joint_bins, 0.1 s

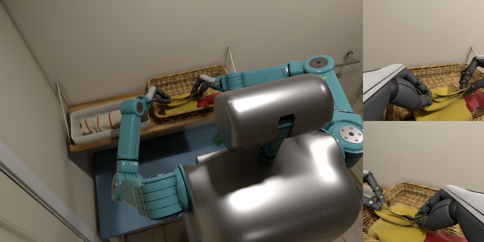R joints 87 28 -108 93 39 -30 112, 543 3 515, 3 62 -79, 100 0 4, 0, tips 12 44 124, 21 49 125, 3 54 127. L joints 29 22 -17 95 52 -62 34, 543 119 516, 2 -72 -70, -100 0 -4, 0, tips 15 -40 125, 22 -52 126, 3 -45 124. Torso joints 651. Base. Camera -242 246 1386, 60 -14 -79, -27 -96 -3

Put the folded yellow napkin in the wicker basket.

127 129 128 129 127 127 129 0 128 128 128 128 128 128 128 128 128 127 128 128 129 128 127 129 1 128 128 128 128 128 128 128 128 128 128 128 128 128
